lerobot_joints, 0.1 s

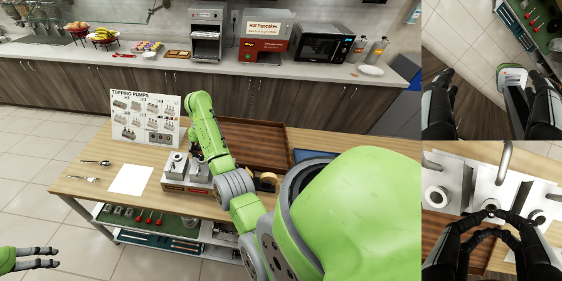R joints 14 12 59 44 117 152 41, 565 -319 192, 0 0 -100, 47 88 0, 11, tips 19 -13 147, 18 13 147, -18 7 144, -18 -6 144. L joints 17 -19 84 51 67 -156 139, 469 318 189, 0 0 -100, 0 -100 0, 126, tips 18 74 147, 18 -74 147, -18 -74 147, -18 74 147. Torso joints 832. Base. Head -35 45. Camera 101 -47 802, 58 -41 -71, -57 -82 0
{"right_j1.pos": 14.3, "right_j2.pos": 11.5, "right_j3.pos": 59.1, "right_j4.pos": 43.7, "right_j5.pos": 116.9, "right_j6.pos": 151.7, "right_j7.pos": 40.9, "right_grip.pos": 9, "right_thumb_x.pos": 18.7, "right_thumb_y.pos": -13.4, "right_thumb_z.pos": 146.9, "right_index_x.pos": 18.4, "right_index_y.pos": 13.5, "right_index_z.pos": 146.8, "right_middle_x.pos": -18.4, "right_middle_y.pos": 6.6, "right_middle_z.pos": 143.7, "right_ring_x.pos": -18.4, "right_ring_y.pos": -6.1, "right_ring_z.pos": 143.7, "left_j1.pos": 17.2, "left_j2.pos": -18.7, "left_j3.pos": 83.9, "left_j4.pos": 50.6, "left_j5.pos": 66.6, "left_j6.pos": -155.7, "left_j7.pos": 139.4, "left_grip.pos": 100, "left_thumb_x.pos": 18.4, "left_thumb_y.pos": 74.0, "left_thumb_z.pos": 146.6, "left_index_x.pos": 18.4, "left_index_y.pos": -74.1, "left_index_z.pos": 146.5, "left_middle_x.pos": -18.4, "left_middle_y.pos": -74.1, "left_middle_z.pos": 146.5, "left_ring_x.pos": -18.4, "left_ring_y.pos": 74.1, "left_ring_z.pos": 146.5, "t1.pos": 832.2, "forward.pos": 0.0, "left.pos": 0.0, "turn_left.pos": 0.0, "pan.pos": -35.0, "tilt.pos": 44.9}

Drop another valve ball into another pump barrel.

{"right_j1.pos": 14.4, "right_j2.pos": 11.6, "right_j3.pos": 57.9, "right_j4.pos": 44.2, "right_j5.pos": 117.6, "right_j6.pos": 151.2, "right_j7.pos": 41.4, "right_grip.pos": 0, "right_thumb_x.pos": 18.7, "right_thumb_y.pos": -5.9, "right_thumb_z.pos": 143.8, "right_index_x.pos": 16.9, "right_index_y.pos": 3.5, "right_index_z.pos": 142.8, "right_middle_x.pos": -18.4, "right_middle_y.pos": 5.1, "right_middle_z.pos": 142.7, "right_ring_x.pos": -18.4, "right_ring_y.pos": -4.6, "right_ring_z.pos": 142.8, "left_j1.pos": 17.3, "left_j2.pos": -18.8, "left_j3.pos": 84.4, "left_j4.pos": 50.2, "left_j5.pos": 66.9, "left_j6.pos": -156.0, "left_j7.pos": 139.6, "left_grip.pos": 100, "left_thumb_x.pos": 18.4, "left_thumb_y.pos": 74.0, "left_thumb_z.pos": 146.6, "left_index_x.pos": 18.4, "left_index_y.pos": -74.1, "left_index_z.pos": 146.5, "left_middle_x.pos": -18.4, "left_middle_y.pos": -74.1, "left_middle_z.pos": 146.5, "left_ring_x.pos": -18.4, "left_ring_y.pos": 74.1, "left_ring_z.pos": 146.5, "t1.pos": 830.4, "forward.pos": 0.0, "left.pos": 0.0, "turn_left.pos": 0.0, "pan.pos": -35.0, "tilt.pos": 45.0}
